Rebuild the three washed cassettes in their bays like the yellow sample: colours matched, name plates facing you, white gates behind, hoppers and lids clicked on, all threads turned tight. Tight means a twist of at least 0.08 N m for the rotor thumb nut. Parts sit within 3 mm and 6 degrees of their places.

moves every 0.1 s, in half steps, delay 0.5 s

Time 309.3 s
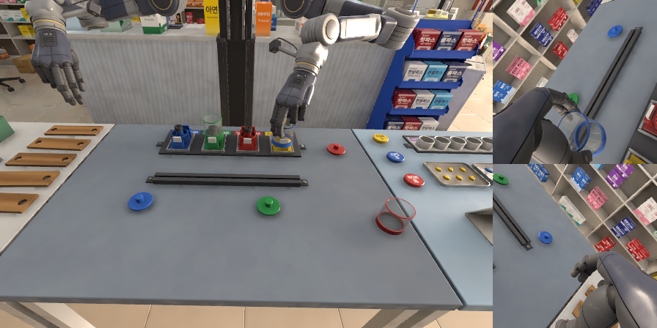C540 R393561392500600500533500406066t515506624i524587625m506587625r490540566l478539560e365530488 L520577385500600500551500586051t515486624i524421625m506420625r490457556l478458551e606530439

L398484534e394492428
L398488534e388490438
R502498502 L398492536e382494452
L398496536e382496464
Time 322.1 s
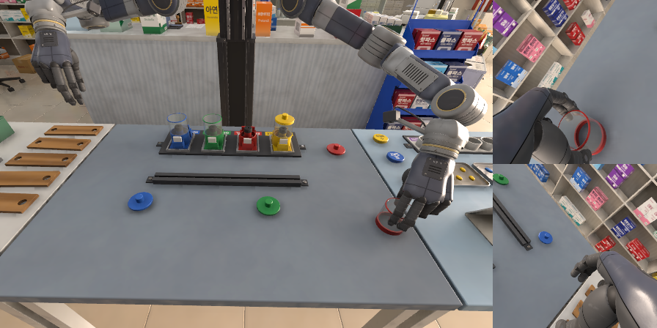C540 R393561392500600500533500406066t515506624i524587625m506587625r490540566l478539560e365530489 L585600331500600500550500586051t515485624i524419625m506420625r490460561l479461555e595539428

L460456540r499499499l500499499e538478538
L442454560
L432458568
L428460568r500499499l500499499
L426462568e524476532
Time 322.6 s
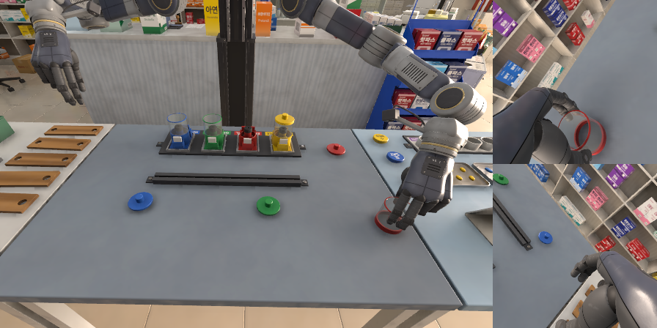C540 R393561392500600500533500406066t515506624i524587625m506587625r490540566l478539560e365530489 L583597332500600500551500586051t515485624i524419626m506420625r491459557l479460553e598538431

L426464570e522472530
L426464570e516476522
L426466570e512478516
L426468572e508480510
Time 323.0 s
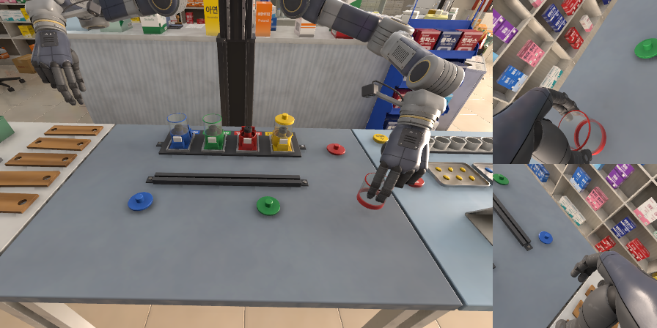C540 R393561392500600500533500406066t515506624i524587625m506587625r490540566l478539560e365530489 L570588344500600500550500586051t515485624i524419626m506420625r490459557l478459552e607534442

L426470572e504480502
L424474570e502484496
L424476570e498486488
L424478572e492486478
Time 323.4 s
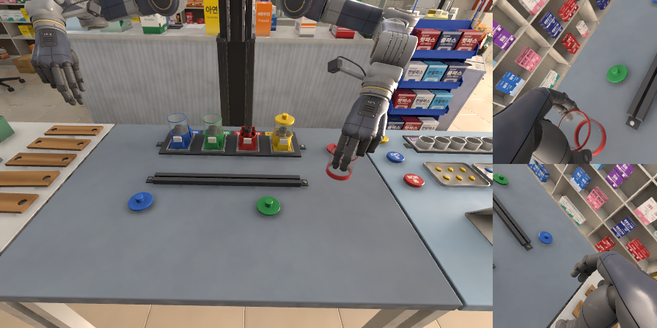C540 R393561392500600500533500406066t515506624i524587625m506587625r490540566l478539560e365530489 L554580359500600500550500586051t515485624i524419626m506420625r490458556l478459551e611528447

L424480572
L424486572
L424492574
L424502574
